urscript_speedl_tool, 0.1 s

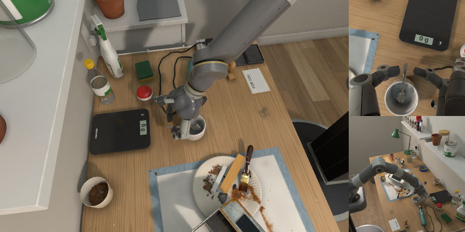R -48 679 367, -42 89 -15, -30 2 95, 30, tips 0 -28 158, 30 121 161, 0 25 160, -30 120 161. Camera 742, -5 86 51, 100 5 0

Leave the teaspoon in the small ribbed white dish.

speedl(in_tool([0.000, 0.000, -0.022, 0.00, 0.00, 0.00]), a=5)
rq_move(205)
set_thumb([0.000, 0.000, 0.000])
set_index([0.000, 0.000, 0.000])
set_middle([0.000, 0.000, 0.000])
set_ring([0.000, 0.000, 0.000])
